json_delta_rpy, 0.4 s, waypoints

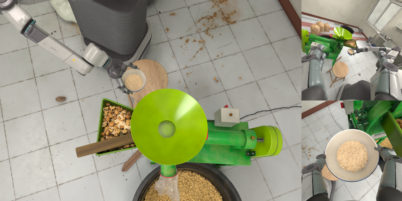R 417 -474 780, 70 11 -71, 16 -99 0, 108, tips 0 -63 146, 12 62 147, -12 63 147. L 486 29 1236, 13 -94 -30, -89 -24 38, 126, tips 0 75 145, 12 -74 147, -12 -74 147. Camera 646 -827 1817, -10 28 -96, 89 45 4

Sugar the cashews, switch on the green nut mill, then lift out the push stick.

{"right": {"position": {"x": -3.0, "y": -103.2, "z": 74.1}, "rotation": {"roll": 0.0, "pitch": -0.1, "yaw": -9.8}, "grip": 0.74, "thumb": {"thumb_x": 0.0, "thumb_y": 25.4, "thumb_z": 2.1}, "index": {"index_x": 0.0, "index_y": -21.9, "index_z": 2.0}, "middle": {"middle_x": 0.0, "middle_y": -23.8, "middle_z": 2.0}}, "left": {"position": {"x": 0.2, "y": 0.2, "z": 0.0}}}
